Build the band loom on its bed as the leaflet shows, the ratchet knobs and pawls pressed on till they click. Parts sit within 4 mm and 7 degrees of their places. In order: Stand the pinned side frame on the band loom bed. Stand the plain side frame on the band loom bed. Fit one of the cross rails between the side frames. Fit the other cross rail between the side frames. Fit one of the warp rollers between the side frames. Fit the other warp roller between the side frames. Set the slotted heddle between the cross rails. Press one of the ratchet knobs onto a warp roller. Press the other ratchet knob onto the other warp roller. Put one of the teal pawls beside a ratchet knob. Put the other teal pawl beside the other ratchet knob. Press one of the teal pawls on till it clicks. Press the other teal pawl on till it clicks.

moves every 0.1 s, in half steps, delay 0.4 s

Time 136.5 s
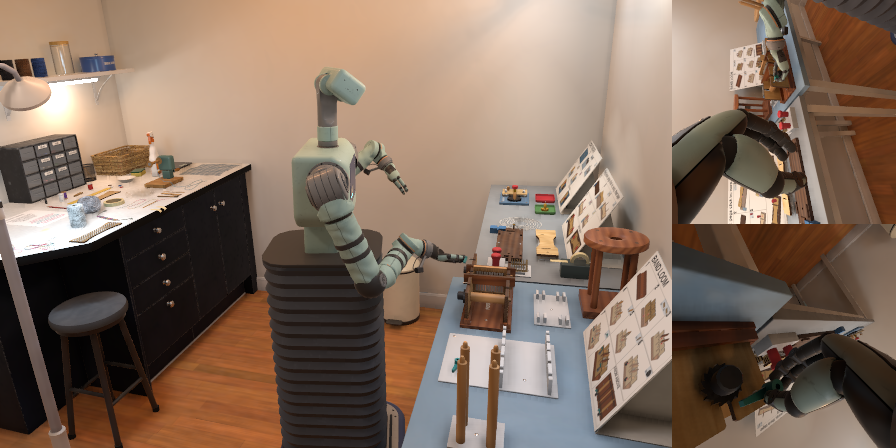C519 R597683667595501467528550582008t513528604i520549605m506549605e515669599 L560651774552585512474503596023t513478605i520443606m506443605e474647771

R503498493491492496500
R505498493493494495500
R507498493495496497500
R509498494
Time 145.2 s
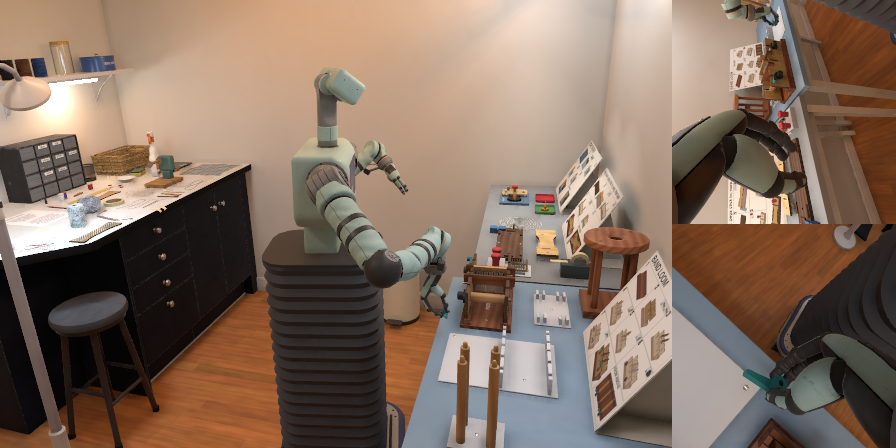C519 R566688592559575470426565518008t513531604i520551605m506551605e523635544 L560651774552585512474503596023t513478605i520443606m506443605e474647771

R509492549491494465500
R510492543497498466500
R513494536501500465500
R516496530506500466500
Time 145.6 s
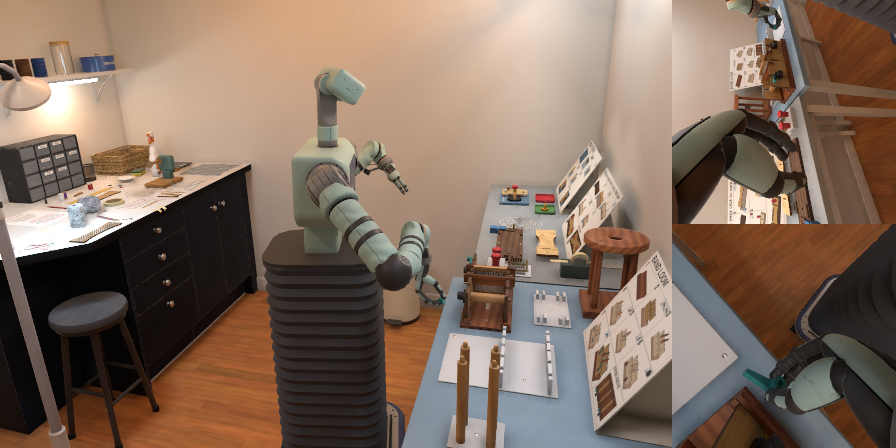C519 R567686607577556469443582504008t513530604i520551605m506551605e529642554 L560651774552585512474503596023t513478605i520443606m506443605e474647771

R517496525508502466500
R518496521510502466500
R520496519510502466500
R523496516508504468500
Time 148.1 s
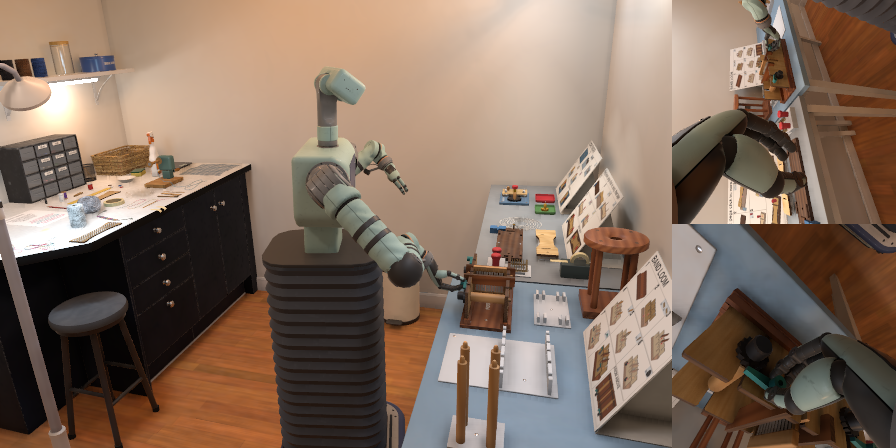C519 R586682620594504467502598519008t514531604i520551605m505550605e536643563 L560651774552585512474503596023t513478605i520443606m506443605e474647771

hold
R498498498t501504499i499497499m500499499
Rt499500500i500500501m500499500
Rt500499500i500501500m500501500
R498498498t500498500i500502500m500502500
Rt500498500m500503500
Rt500497500i500503500m500503500
Rt500494500i500505500m500505500
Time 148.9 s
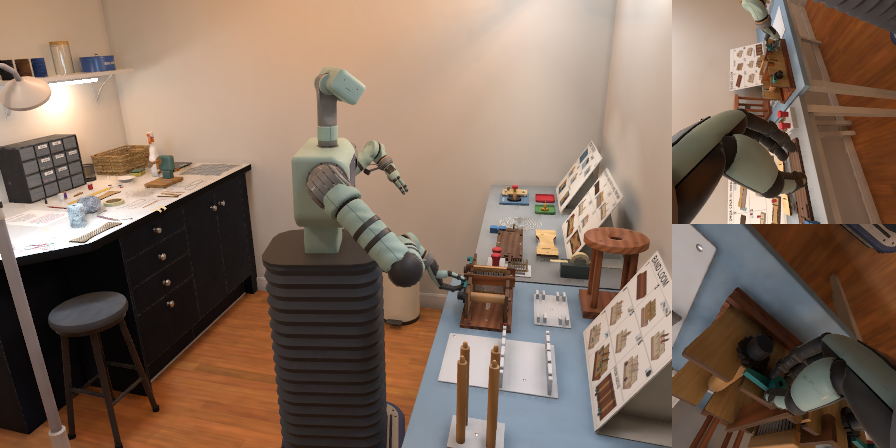C519 R587682620594504467502598519010t513529605i521552606m505551605e536643563 L560651774552585512474503596023t513478605i520443606m506443605e474647771

Ri500503500m500503500
R492496500
R477496507501502504500
R471496510500502510500
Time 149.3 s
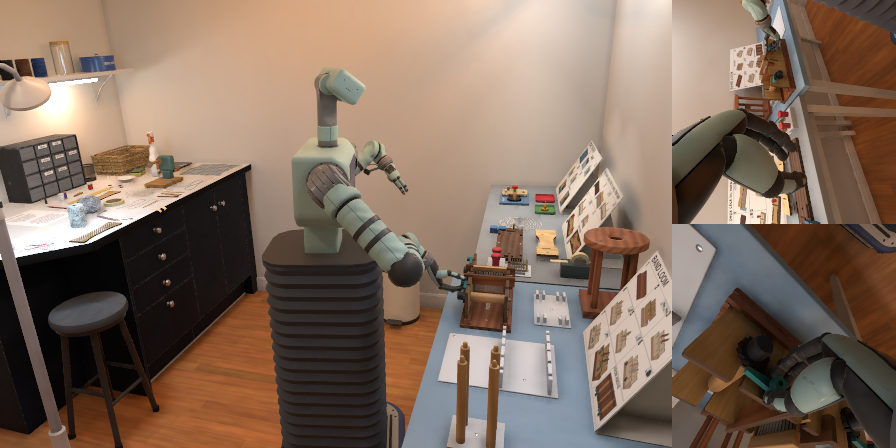C519 R586682620594504467502598519014t513527605i521554605m505554605e536643563 L560651774552585512474503596023t513478605i520443606m506443605e474647771

R479496506495502517500
R487496505494502523500
R489496504495504527500
R491496504493504528500i499500500
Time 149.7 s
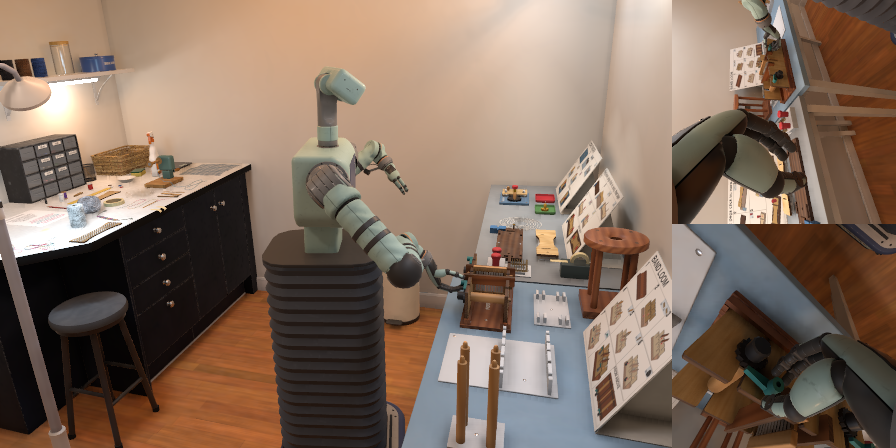C519 R584682621594505467501598519022t513522605i521557605m505556605e535645563 L560651774552585512474503596023t513478605i520443606m506443605e474647771

R493496503494504523500e508508519
R494496501496502519500
R496496501498502513500
R498496500499502506500
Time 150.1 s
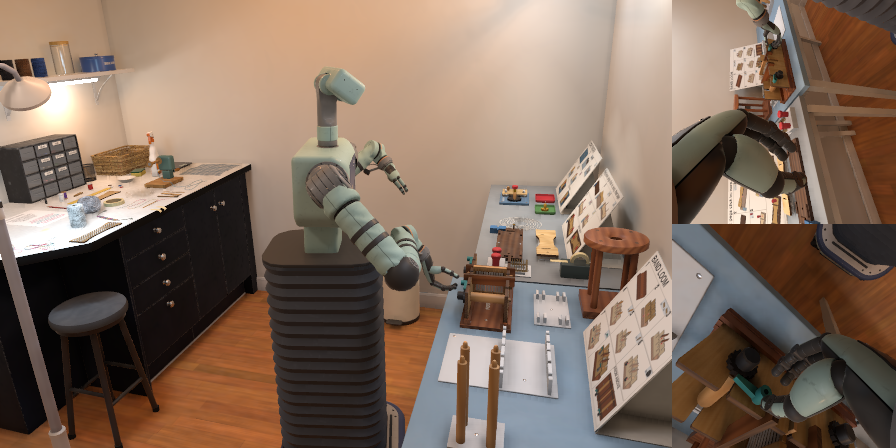C519 R581682622591520464485598515022t513522605i521557605m505556605e534648566 L560651774552585512474503596023t513478605i520443606m506443605e474647771

hold
hold
R498498498500500500500
Rt510505500i501509501m501503501
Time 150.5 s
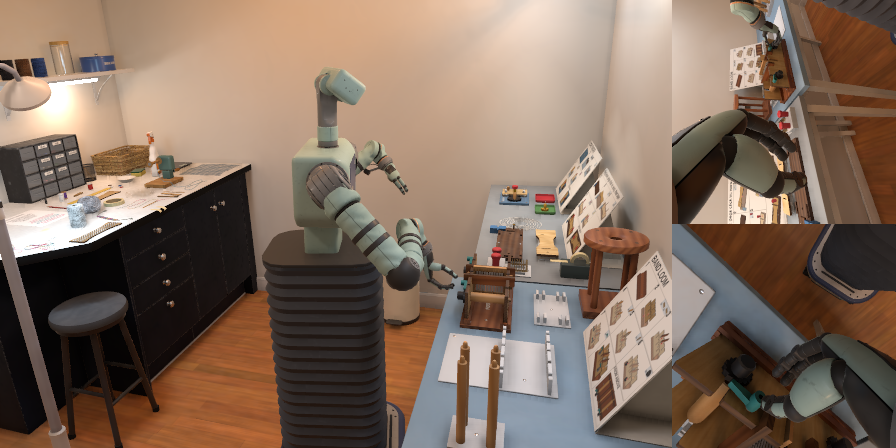C519 R579682623587532462471595512022t513522605i520557605m505556605e535649569 L560651774552585512474503596023t513478605i520443606m506443605e474647771

R500498498t531519494i502527499m501521504
Rt541535482i503548488m500548498
Rt533547468i502549480m499559486
Rt506550462i500535480m498546481
Rt493535472i500518486m498524485
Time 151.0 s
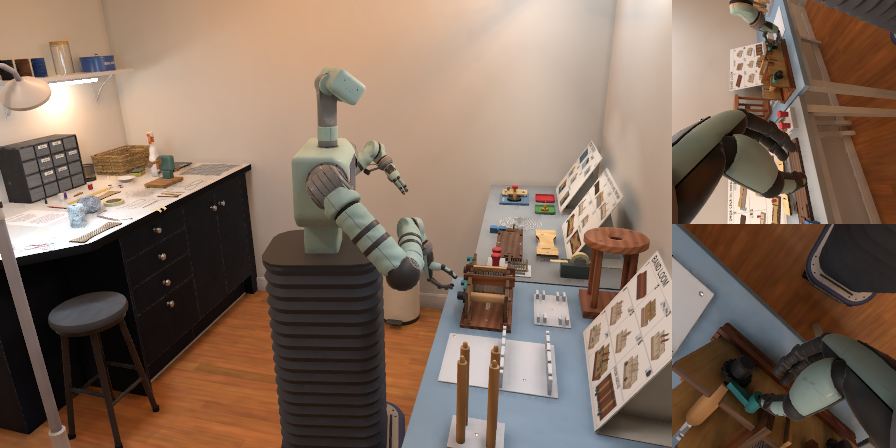C519 R579682623586533461469594512025t524527605i521566606m506562607e535649570 L560651774552585512474503596023t513478605i520443606m506443605e474647771

Rt491518485
Rt496504497i498497503m499498502
Rt497490507i492471520m499471514
Rt491477512i491442523m500430504
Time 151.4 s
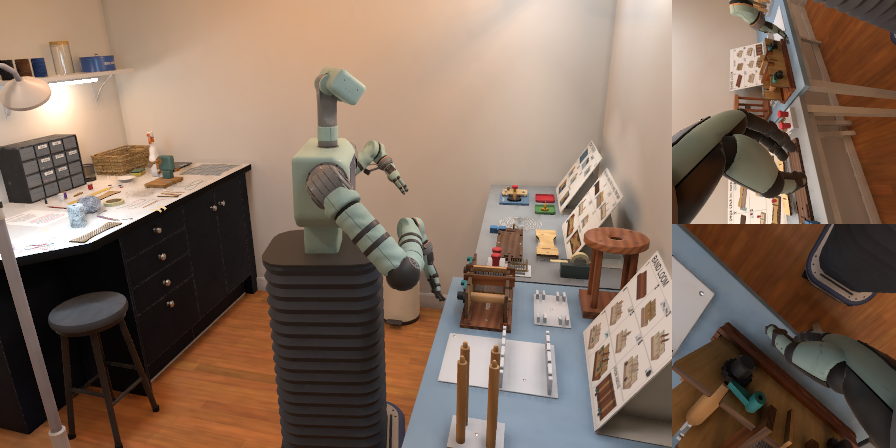C519 R579682623586533461469594512029t557575571i522614588m504619595e535649570 L560651774552585512474503596023t513478605i520443606m506443605e474647771

Rt481466508i495433515m502422475
Rt473463497i499448502m502445458
Rt478471494i502472496m502479466
Rt488484495i501490498
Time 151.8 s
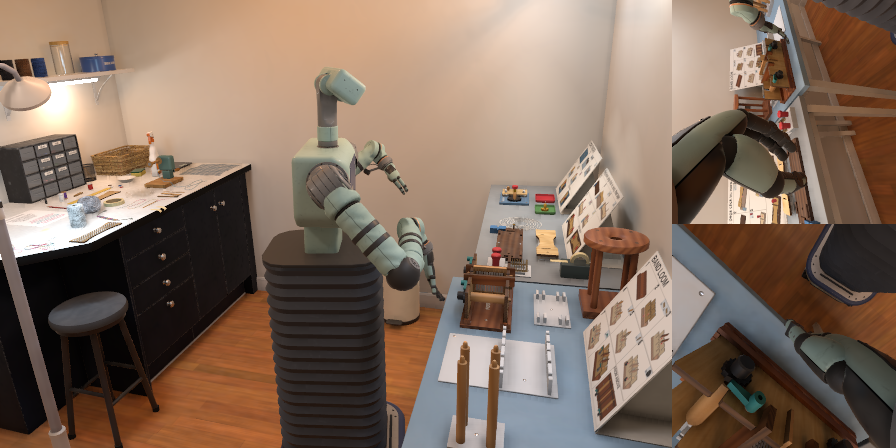C519 R579682623586533461469594512011t548581568i517604597m503606602e535649570 L560651774552585512474503596023t513478605i520443606m506443605e474647771

Rm500499495
R499498496t497497499i500497499
R509498492i500499500
R520498490i500499500
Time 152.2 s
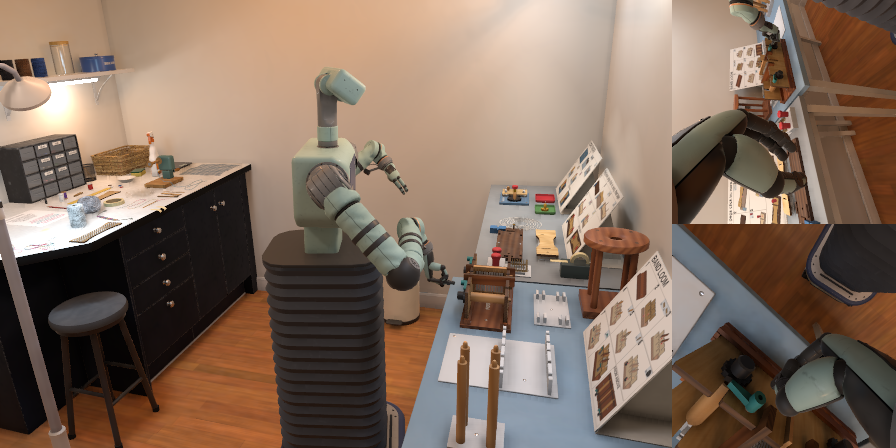C519 R579682623586533461469594512000t522542569i514542605m505537565e535649570 L560651774552585512474503596023t513478605i520443606m506443605e474647771

R524498489
R522498490
R521498492
R519498492
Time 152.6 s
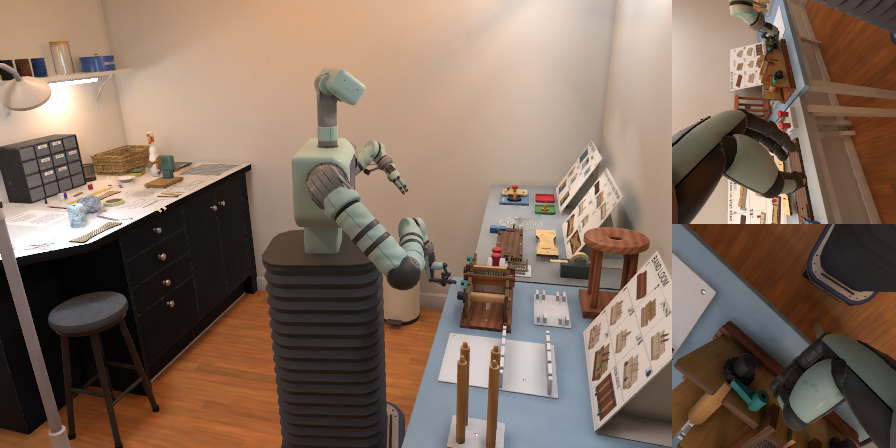C519 R581682622586533461470595512000t518538568i515541605m505537562e536649569 L560651774552585512474503596023t513478605i520443606m506443605e474647771

R526498489
R534500485
R534500485i499501500
hold
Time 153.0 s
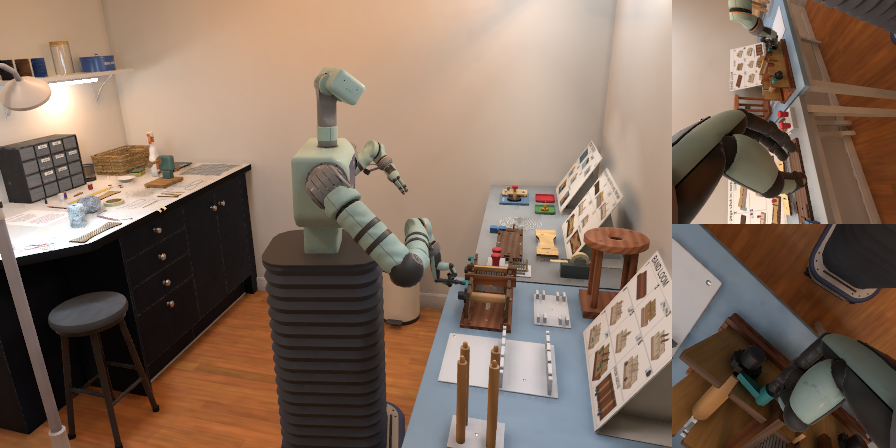C519 R585682621586533461469594512000t518537568i515540604m505537562e538646568 L559651774552584512474503596023t513478605i520443606m506443605e474647771

R520502490i499500500
R507500497
R496500501
R485500505i499501500
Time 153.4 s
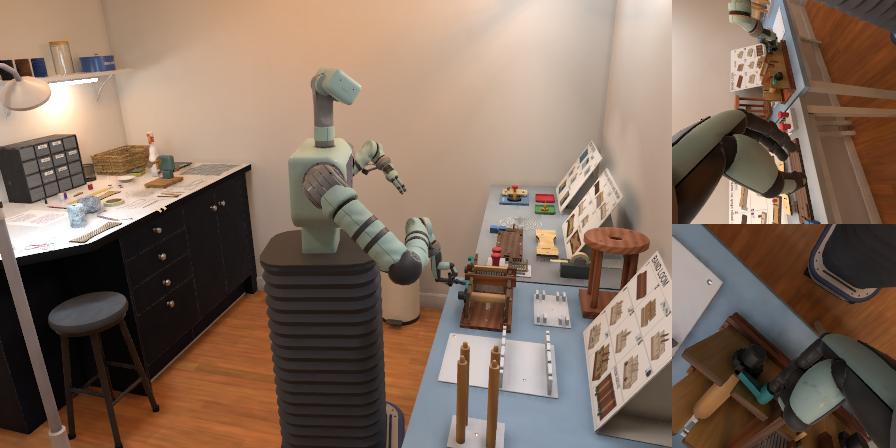C519 R585682621586534462469594512000t518537568i514540604m505537562e538645568 L558650775553584512474503596023t513478605i520443606m506443605e474647771

R475500507
R473496507i500501500
R480496504
hold
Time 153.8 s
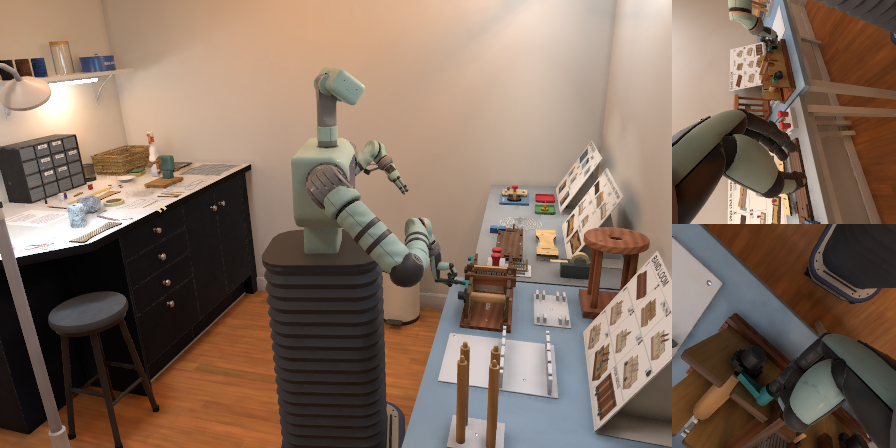C519 R584683621586533461469594512000t518537568i514540604m505537562e537647568 L560651774552585512474503596023t513478605i520443606m506443605e474647771

Ri500501501
hold
hold
hold
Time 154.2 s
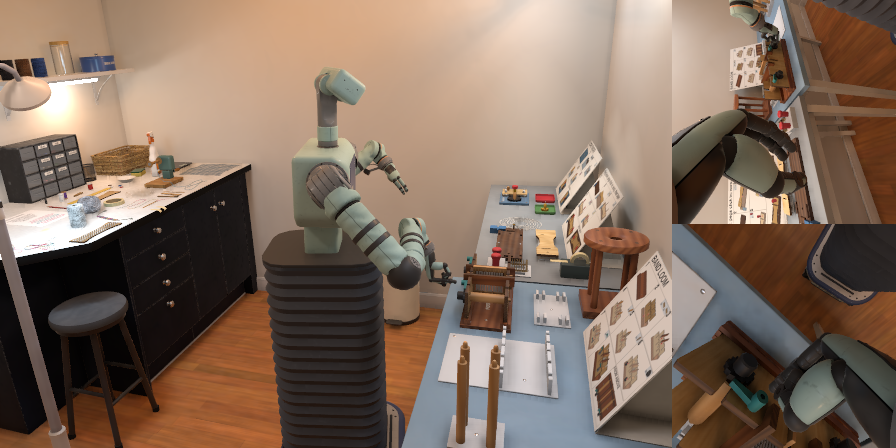C519 R580683623586533461470595512000t518537568i515539604m505537562e536649569 L560651775552585512474503596023t513478605i520443606m506443605e474647771

R499496527510500498500
R501496559519500494500
R512496581525500491500
R522496594529500490500
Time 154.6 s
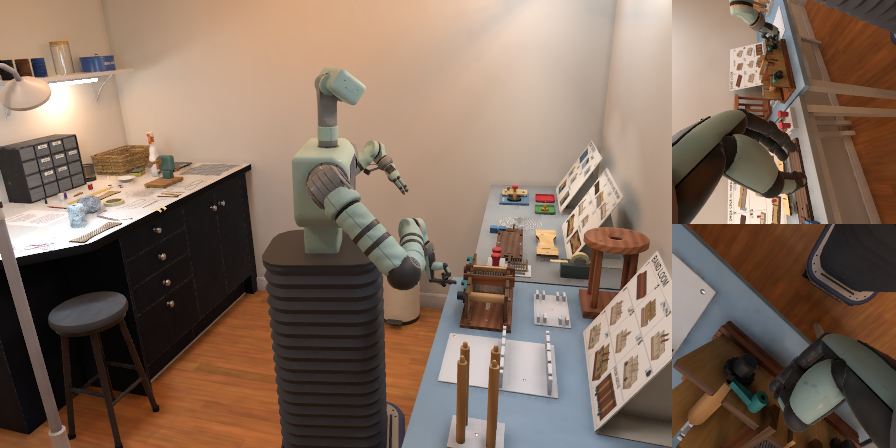C519 R580683623586533461469594512000t518537568i515540604m505537562e536649569 L560651774552585512474503596023t513478605i520443606m506443605e474647771

R529496598533500490500
R533496598535498489500
R536496593532498488500
R537496587530498488500
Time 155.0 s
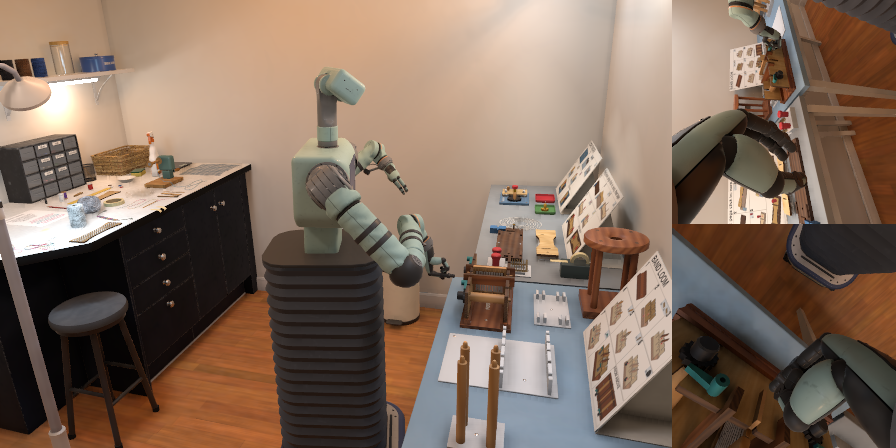C519 R582683637588534466474593526000t518537568i515540604m505537562e538650576 L560651774552585512474503596023t513478605i520443606m506443605e474647771

R536496569527498491500
R529496545519498494500
R516496521
R505498505504498499500
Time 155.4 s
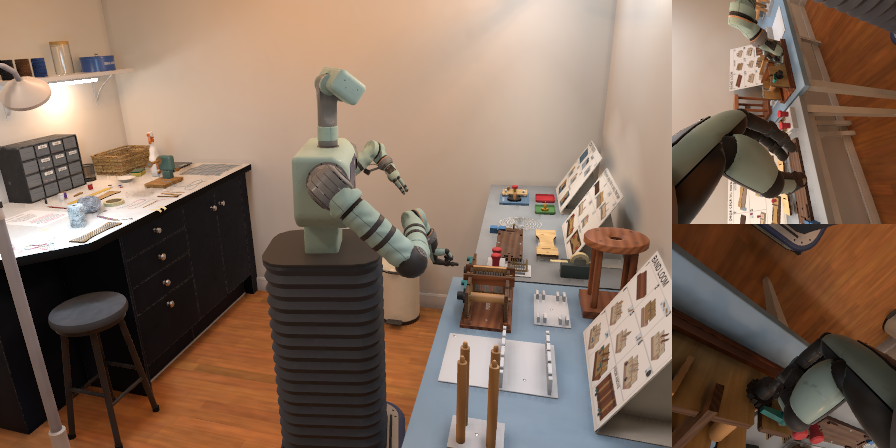C519 R591682661591534475482585550000t518537568i515540604m505537562e544649592 L560651774552585512474503596023t513478605i520443606m506443605e474647771

hold
hold
R507496495500500498500
R519496490
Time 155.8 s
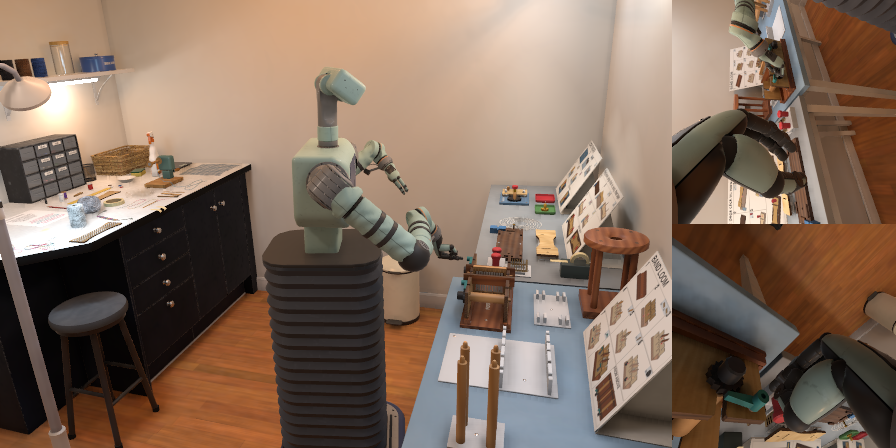C519 R595682668592534478484581556000t518537568i515540604m505537562e546648595 L560651774552585512474503596023t513478605i520443606m506443605e474647771

R520496490
R519498490
R519498490
R519496490
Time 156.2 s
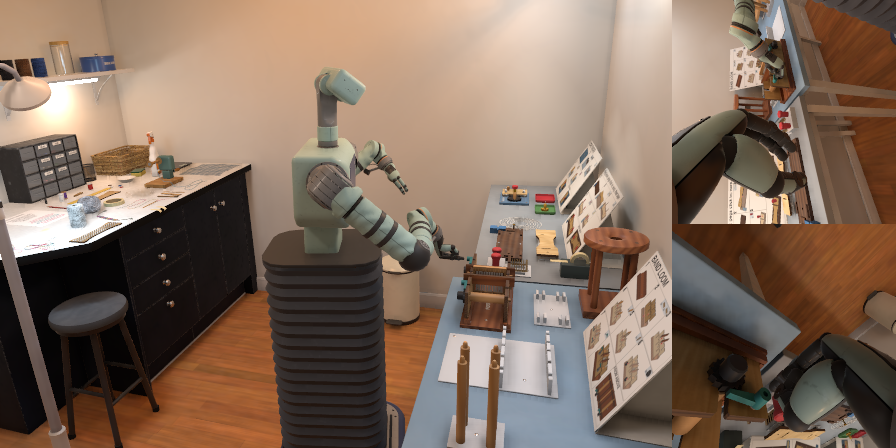C519 R598682667592533478484581556000t518537568i515540604m505537562e547647594 L560651774552585512474503596023t513478605i520443606m506443605e474647771

R526496487
R534498485i499500500
Ri499500500
Ri500498499
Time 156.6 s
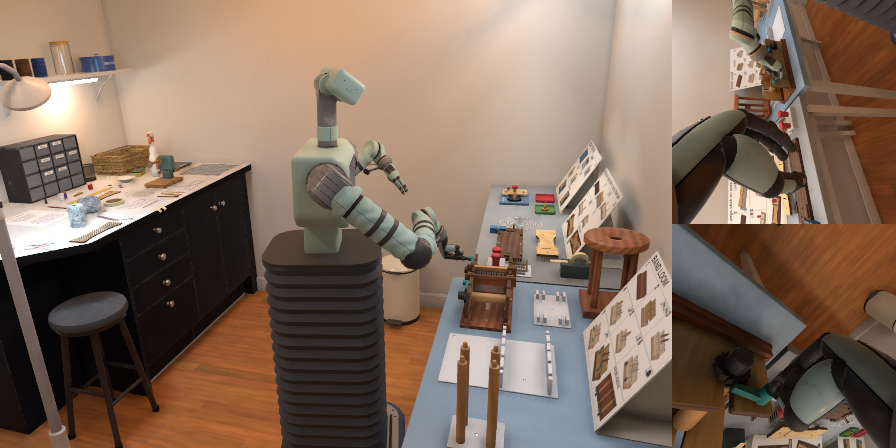C519 R600682666592534479484581557000t518537568i515540604m505537562e548646594 L559651775552584512474503596023t513478605i520443606m506443605e474647771

R519502494
R506502497
R494500501
R482498503i500498499
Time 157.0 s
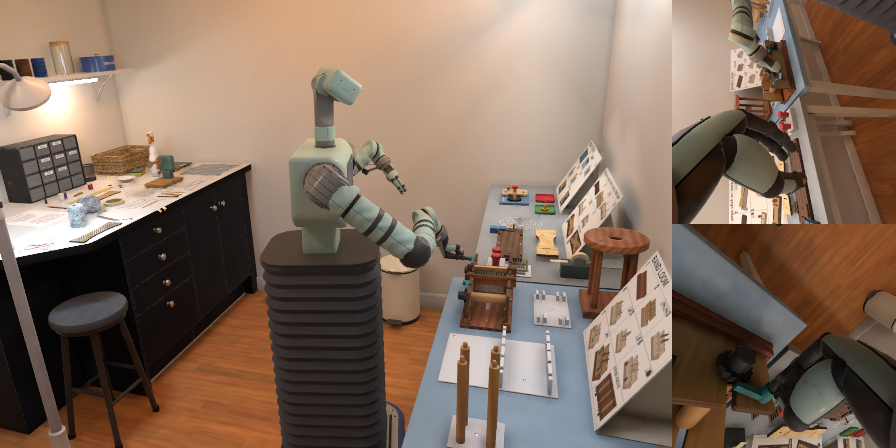C519 R600682666592534479483580557000t518537568i514541605m505537562e548645594 L558650775553584512474503596023t513478605i520443606m506443605e474647771

R473498505i500498499
R473496505i500499500
R483496505
hold
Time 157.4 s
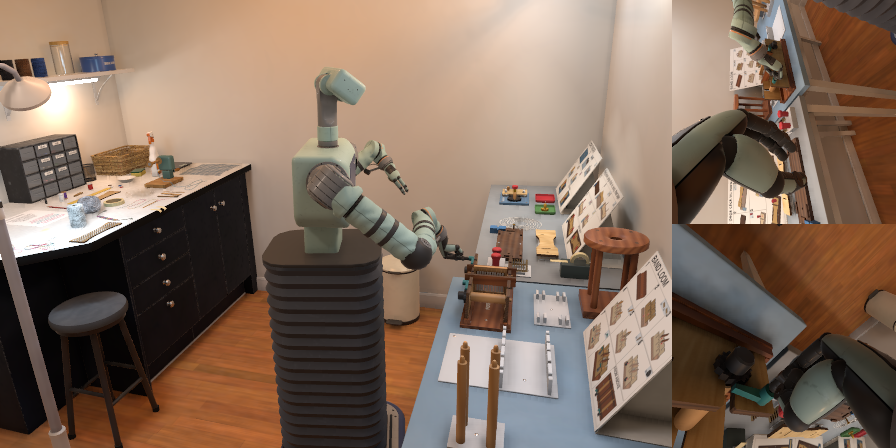C519 R599682666592533478484581557000t518537568i515539604m505537562e547647594 L560651774552585512474503596023t513478605i520443606m506443605e474647771

Ri500501501
hold
hold
R497496496
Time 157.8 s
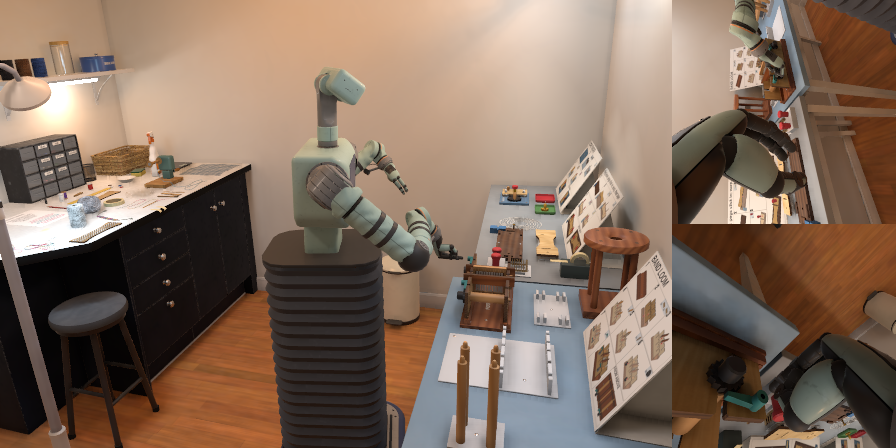C519 R595682667592533478484581557000t518537568i515539604m505537562e546648595 L560651774552585512474503596023t513478605i520443606m506443605e474647771

R487490496502500502500
R473480497503500506500
R460468495504500509500
R450458493505500515500
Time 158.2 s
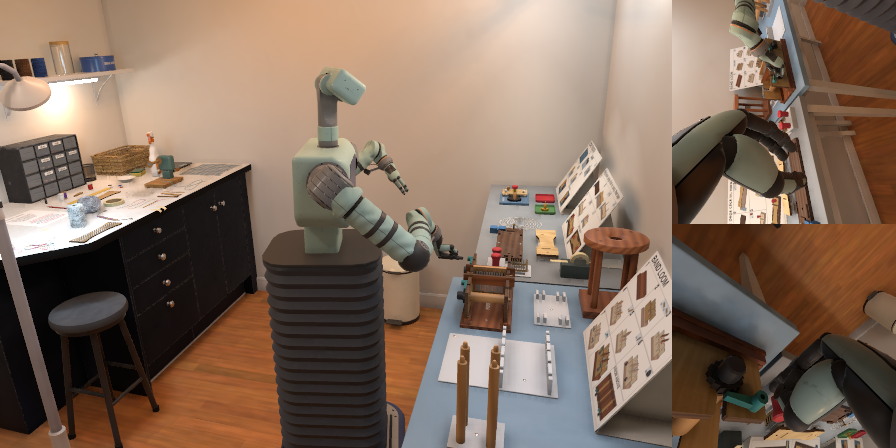C519 R595682667592533478484581557000t518537568i515539604m505537562e546648595 L560651774552585512474503596023t513478605i520443606m506443605e474647771

R444454493505500517500
R442454493505502517500
R444456493505502515500
R448458494505500515500e497502507
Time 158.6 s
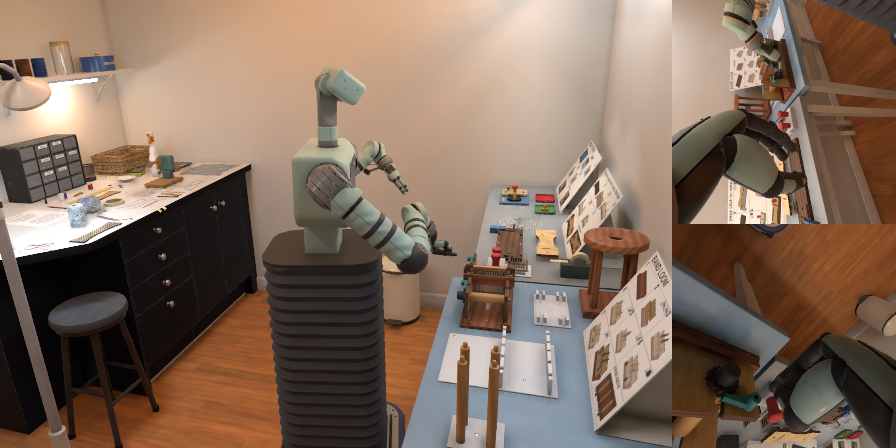C519 R587676667589541480478578559000t518537568i515539604m505537562e544650593 L560651774552585512474503596023t513478605i520443606m506443605e474647771

R458466496504500511500e513488502
R473476495502502508500e518482499
R483486495501502506500e512488500
hold
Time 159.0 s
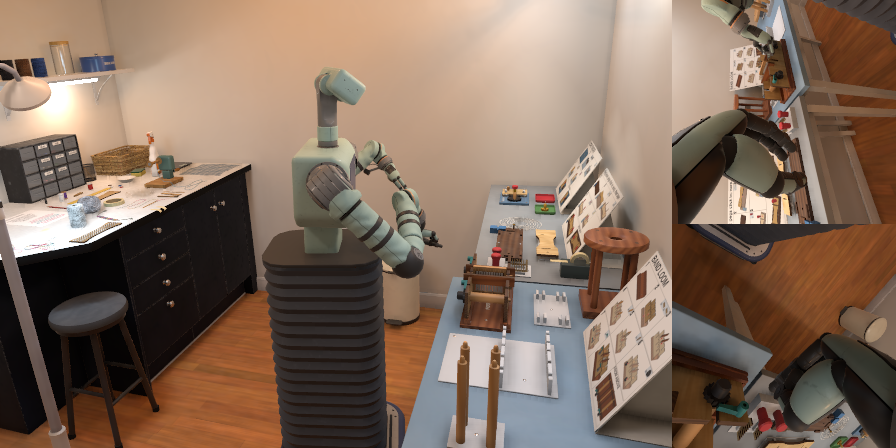C519 R575668666583552482468572562000t518537568i515539604m505537562e542652594 L560651774552585512474503596023t513478605i520443606m506443605e474647771

hold
hold
hold
hold
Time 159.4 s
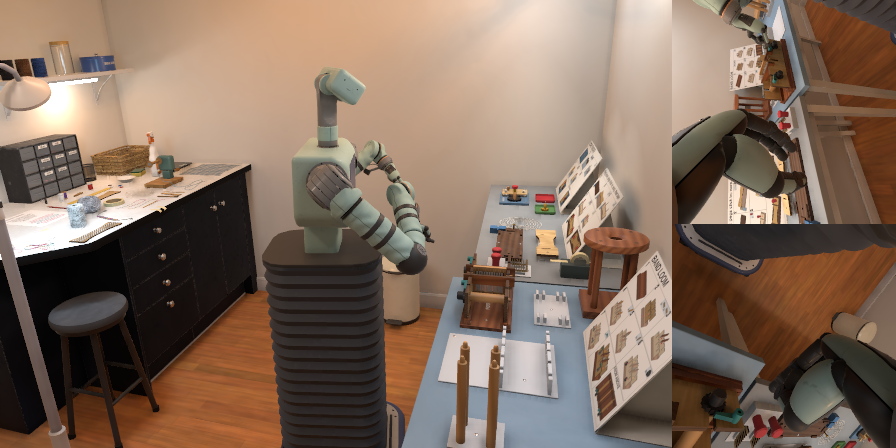C519 R571664665581556482466570563000t518537568i515539604m505537562e544649593 L560651774552585512474503596023t513478605i520443606m506443605e474647771

hold
hold
hold
hold
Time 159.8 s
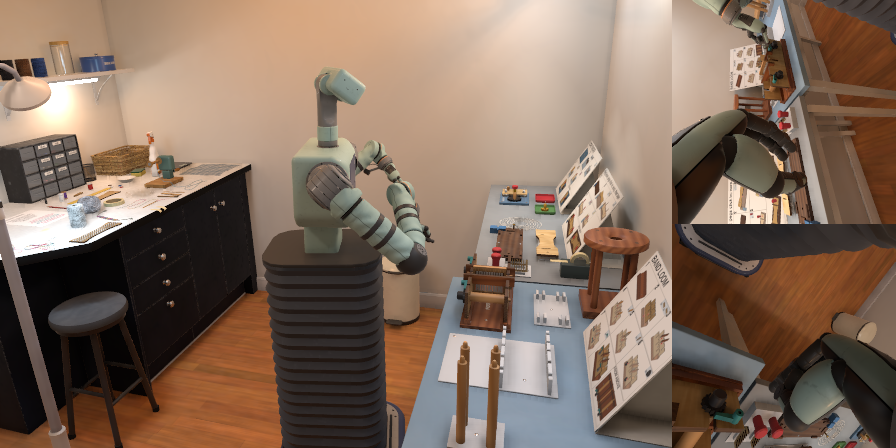C519 R571665665581556482466570563000t518537568i515539604m505537562e544649594 L560651774552585512474503596023t513478605i520443606m506443605e474647771

hold
hold
hold
hold
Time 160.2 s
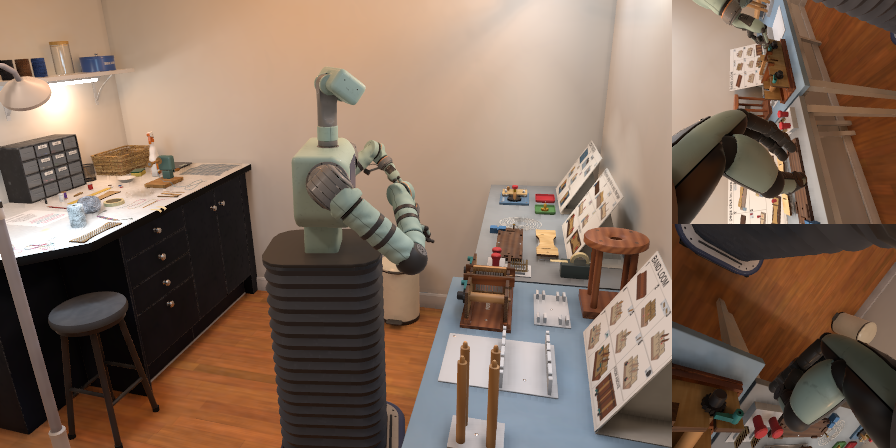C519 R571665665581556482466570563000t518537568i515539604m505537562e544649594 L560651774552585512474503596023t513478605i520443606m506443605e474647771

done
